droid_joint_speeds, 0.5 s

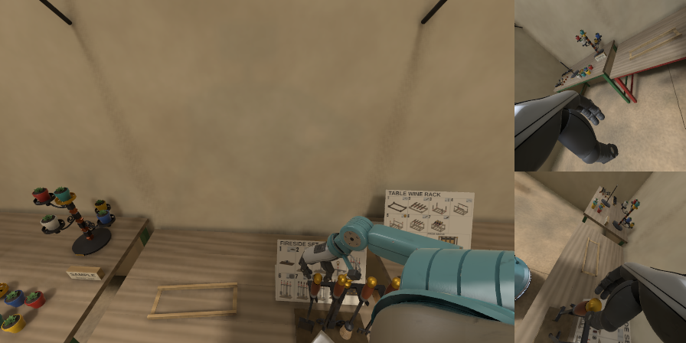R joints -42 54 19 111 63 -50 -21, 244 -443 1082, -18 -8 -98, 90 39 -20, 35, tips 15 22 124, 21 71 125, 4 72 125. L joints -63 33 12 104 48 -8 -13, 95 420 983, 0 0 -100, -100 0 0, 49, tips 15 -15 124, 21 -79 126, 4 -79 125. Torso joints 627. Base. Head -41 33. Camera 80 -58 1705, 64 -55 -54, -65 -76 0

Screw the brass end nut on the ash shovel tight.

[0.60, 0.40, -0.63, -0.40, 0.86, -0.52, -2.14, 0.63, 0.000, 0.000, 0.000, 0.000, 0.000, 0.000, 0.000, 0.000, 0.000, 0.00, 0.00, 0.00, 0.00, 0.00, 0.00, 0.00, 0.49, 0.000, 0.000, 0.000, 0.000, 0.000, 0.000, 0.000, 0.000, 0.000, 0.000, 0.000, 0.000, 0.000, 0.00, 0.00]
